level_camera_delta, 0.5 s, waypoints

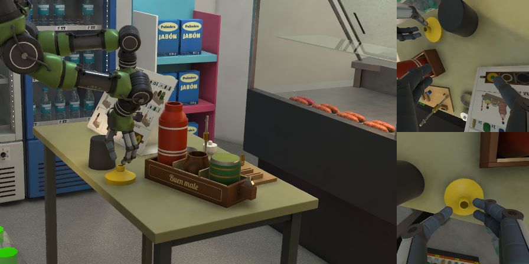R -209 593 1739, 0 100 0, 80 0 -61, 34, tips 0 -26 146, 12 25 147, -12 25 147. L -203 502 1971, 15 90 -40, -30 43 85, 104, tips 0 61 145, 12 -60 147, -12 -60 147. Base. Camera 666, 1 28 96, 100 -5 0

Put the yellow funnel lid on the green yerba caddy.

R500527499499500498501t500500500i500500500m500500500 L500500500500500500501t500500500i500500500m500499500 B500500500
